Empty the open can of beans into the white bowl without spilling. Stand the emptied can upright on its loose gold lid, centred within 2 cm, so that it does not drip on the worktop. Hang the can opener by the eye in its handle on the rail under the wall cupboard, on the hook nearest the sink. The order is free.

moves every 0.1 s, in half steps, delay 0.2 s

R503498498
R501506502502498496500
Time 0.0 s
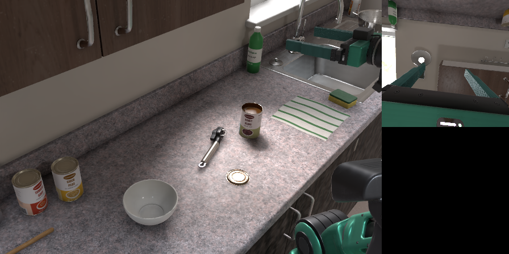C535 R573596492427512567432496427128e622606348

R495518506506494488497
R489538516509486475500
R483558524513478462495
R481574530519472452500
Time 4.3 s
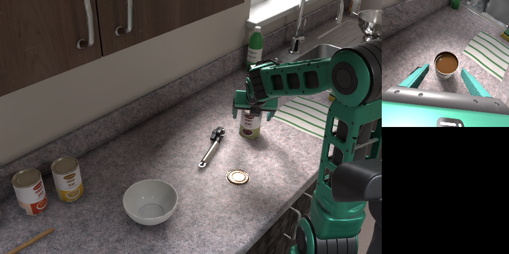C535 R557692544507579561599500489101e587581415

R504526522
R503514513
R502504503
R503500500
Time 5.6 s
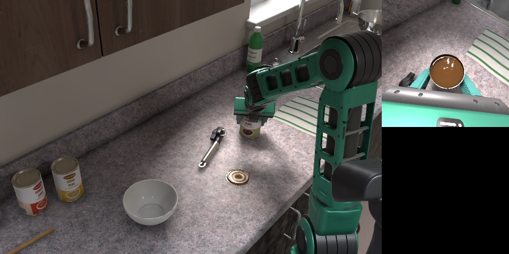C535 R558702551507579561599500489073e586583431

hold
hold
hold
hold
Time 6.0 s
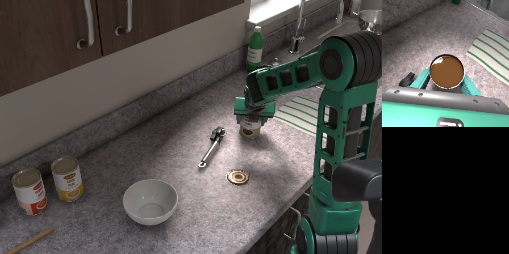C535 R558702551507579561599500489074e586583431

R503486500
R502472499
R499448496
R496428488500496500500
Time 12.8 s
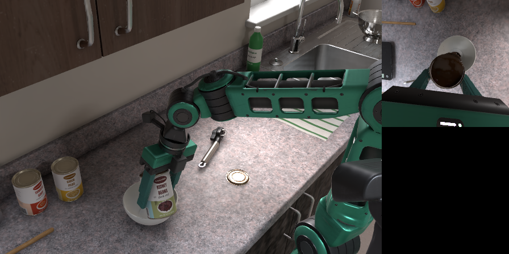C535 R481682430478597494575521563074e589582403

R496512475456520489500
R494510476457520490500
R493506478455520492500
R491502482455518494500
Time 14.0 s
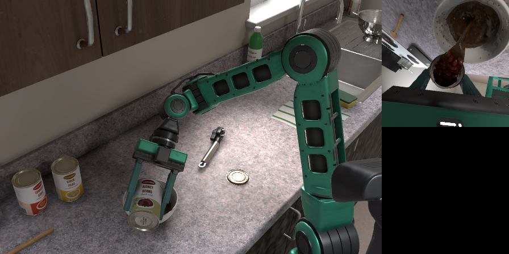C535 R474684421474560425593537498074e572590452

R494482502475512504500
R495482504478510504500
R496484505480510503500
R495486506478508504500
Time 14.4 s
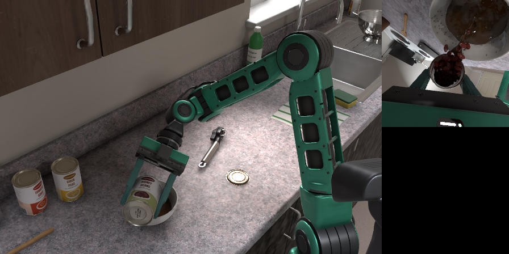C535 R471680422464541417590537479074e572595464

R496486508478508504500
R497486510478510504500
R499486508481510505500
R497486510479510506500
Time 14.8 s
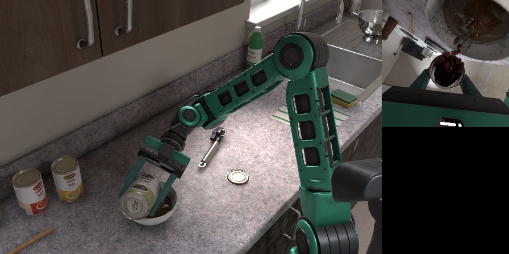C535 R470678423458529414588535469073e572599470

R497486512478510507500e498552572
R499486511478510507500e507560581
R500486513479510506500e506560576
R500488510482510506500e504560570
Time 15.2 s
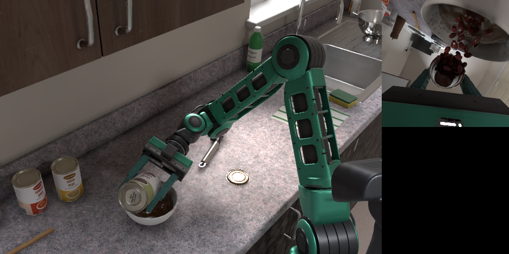C535 R469675425451513414584533457073e573604479

R501492507486508505500e503556563
R502494506491504505500e501548550
R501496502496502501500e494534535
hold
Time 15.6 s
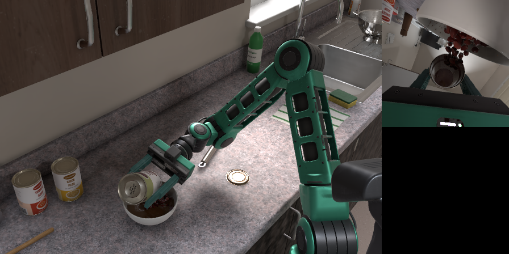C535 R469673428445499417579530447073e578612490

hold
hold
hold
hold
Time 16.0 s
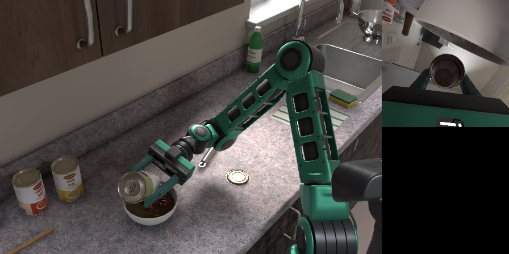C535 R468673428444498417579530446073e579614491

hold
hold
hold
hold
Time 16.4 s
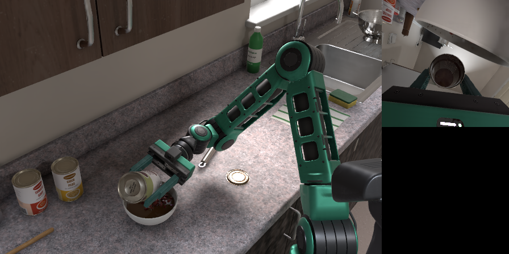C535 R468673428444498417579530446073e579613491

hold
hold
hold
R505498494504496499500
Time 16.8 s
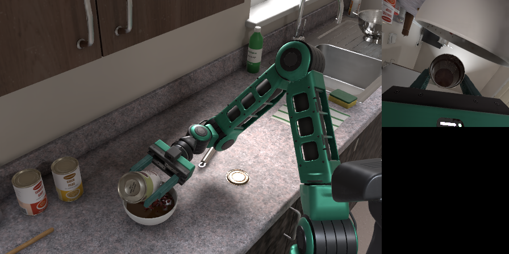C535 R468673428444498417579530446073e579613491

R507502489513492497500
R508506481528486494500
R512512476538482491500
R514518472547478489500
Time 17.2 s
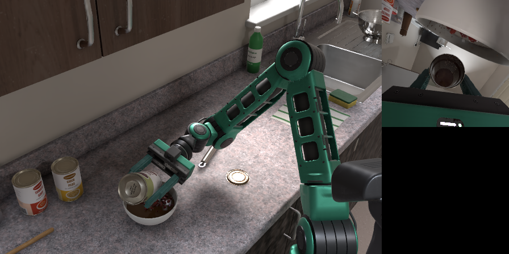C535 R469674428446502416580531449073e578612489

R518520474554476488500
R520520480557476491500
R520522487556476494500
R522520496556476497500
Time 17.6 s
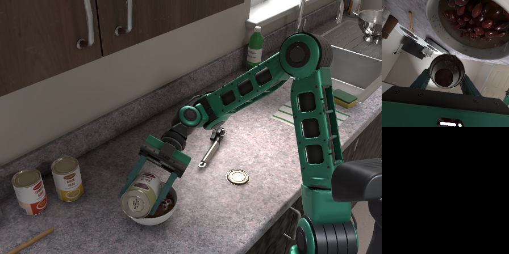C535 R471678423461534414589537474073e576599472

R525516503557476499500
R528508514557476501500
R529502521555476503500
R535494531555476508500
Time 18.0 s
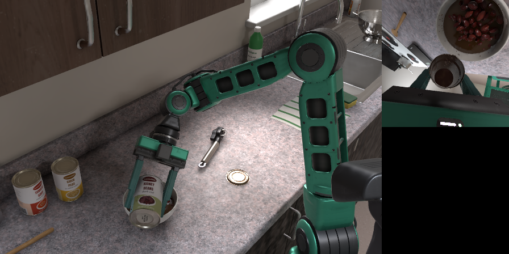C535 R476682422477568430592539507073e576588449

R540490542553474512500
R549488553551472514500
R554490559548470516500
R560494565542468521500
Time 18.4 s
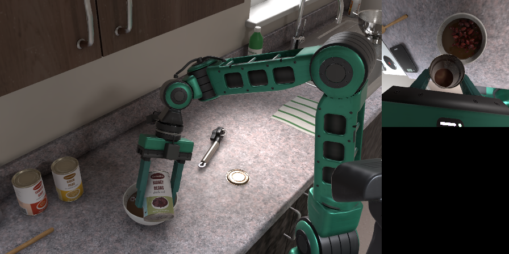C535 R482682428482589458586535538073e581582422

R567498570538464523500
R572504573534460524500
R576508575528456524500e493506468
R577512577524454524500
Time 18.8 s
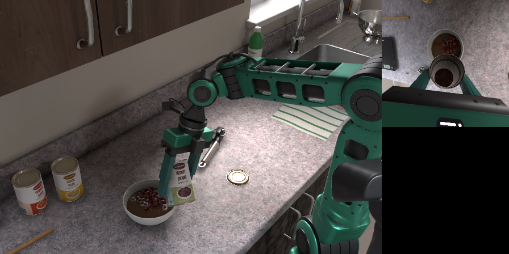C535 R494681442475595483568530567073e589583395

R577512577522454526500
R579512575524452527500
R578510574525452526500
R576510572524454524500
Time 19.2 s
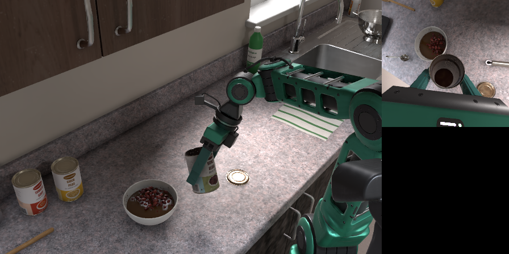C535 R512684460459591490532524592073e588584387

R576514572521454524500
R570522564520458522500
R563530558519462521500
R548538542514472515500
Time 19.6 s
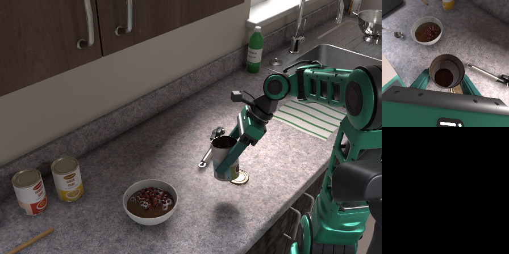C535 R526687474447584489500513599073e588582398

R533544530509482508500
R517534512505490504500
R508522504
R504510499
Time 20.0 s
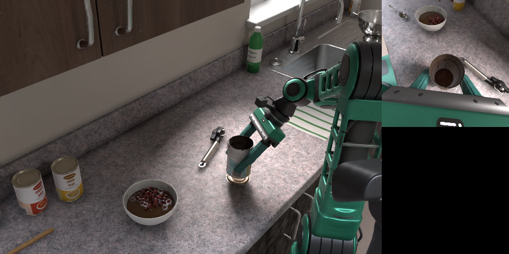C535 R536695484440579485477501597073e591581417

hold
hold
hold
hold
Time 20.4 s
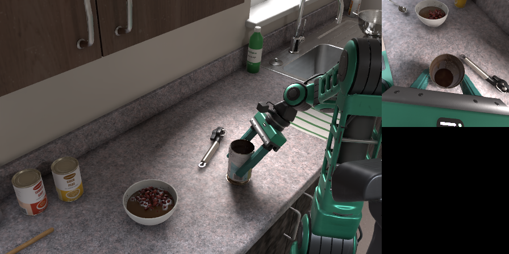C535 R537698485440579485476500597073e592582420

R502500499
R502504499501500502500
R500508497
R500512497
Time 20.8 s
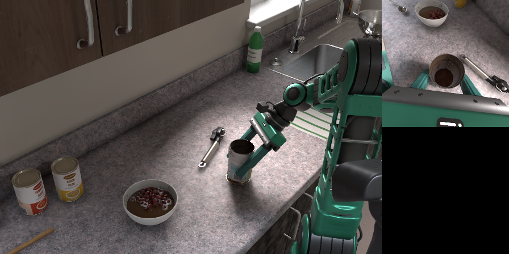C535 R537698485440579485476500597073e592582420

R499510498
R502506499
R502502499
hold
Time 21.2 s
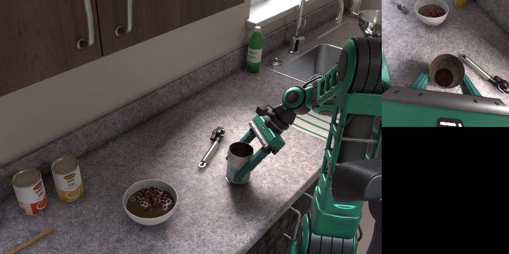C535 R536701484439578485476500597073e592582421

hold
R502498499
hold
hold
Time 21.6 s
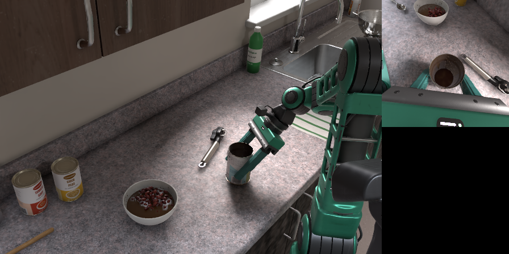C535 R536701484440579485476500597073e592582421

hold
R502498499
hold
hold
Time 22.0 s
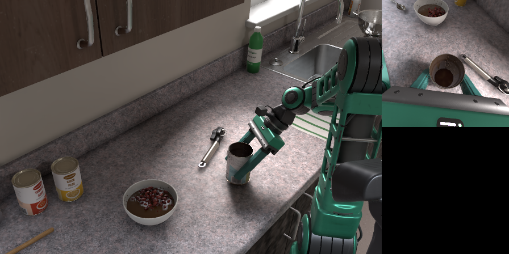C535 R536701485440578485476500597073e592582421

hold
R503498498500500500528
hold
hold
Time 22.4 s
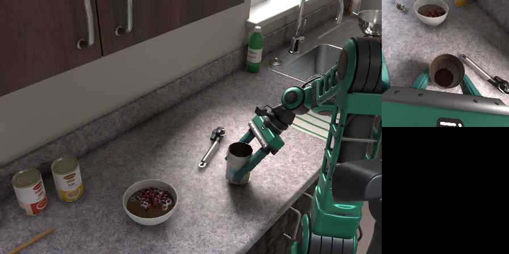C535 R536701485440578485476500597073e592582422

R502498499
hold
hold
hold
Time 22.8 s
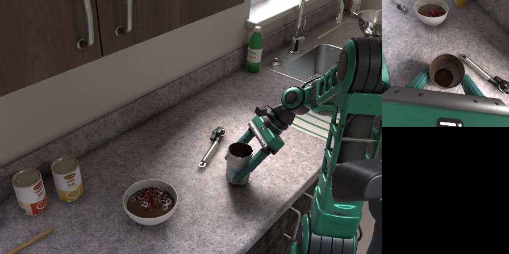C535 R536701484440578485476500597097e592582421

hold
R513490500500498500500
R525478503500496500500
R538458506500494500500
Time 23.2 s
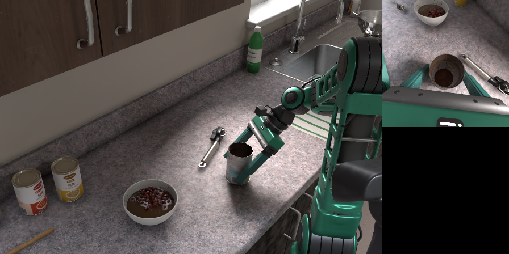C535 R536701484440578485476500597101e592582421

R547440512500492500500
R553428519502488499500
R551426529502482499495
R531438547502476496500
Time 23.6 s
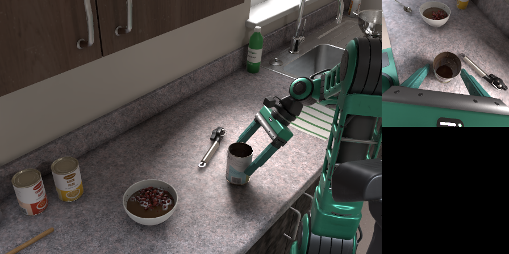C535 R544691487441579482471499596101e593582420

R508458565504468495489
R477482578504462495500
R459500588505460494483
R444512591505458494500e498548656
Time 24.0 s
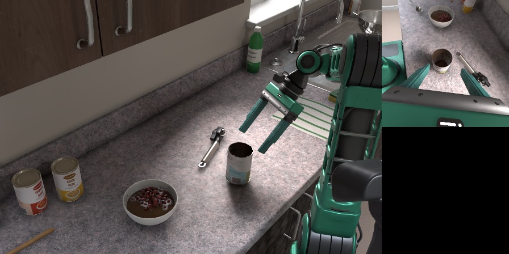C535 R549680496447581475456499590101e594583430

R442516588505458494490e506560658
R444524584503458498500e512576663
R451528571502458499489e512590658
R459538555497460502500e515602653
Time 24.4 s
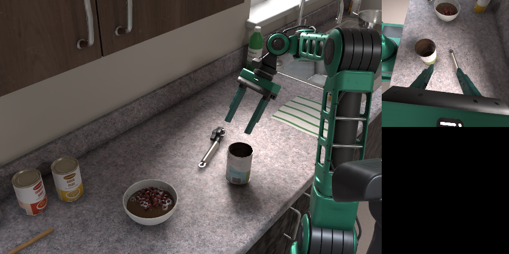C535 R539682515462585463430500572074e596591459

R469538535492466506495e513606634
R482532516492476506500
R491524505494484505500
R498510497
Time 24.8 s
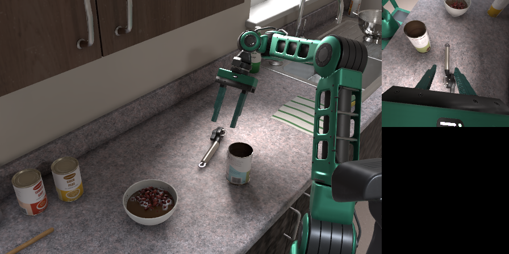C535 R529691528474583450411500546058e603612490

R500502497498498501500
hold
hold
R499504493
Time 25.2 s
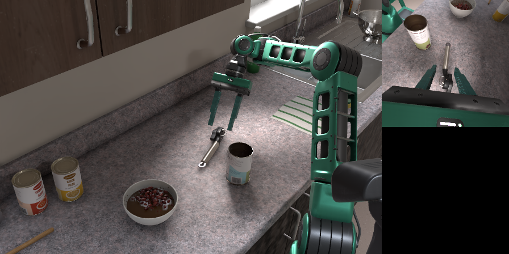C535 R528693528476581447409500542058e603615493

R495516486500502500495
R489528476
R487540470500500500491
R486544465
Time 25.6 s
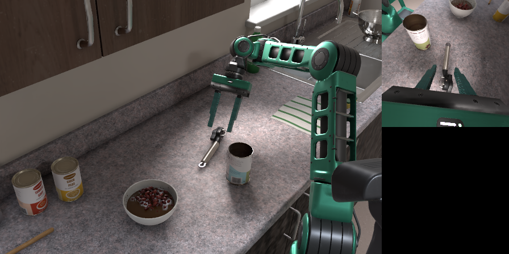C535 R527696526475581447410500543058e598612490

R488542469
R489536473
R494528479502502499497
R496518485
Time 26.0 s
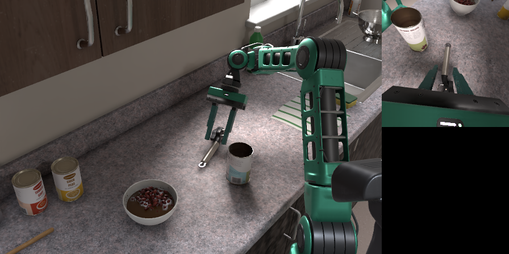C535 R524704520475581446409500542049e588607485

R498510491
hold
hold
hold
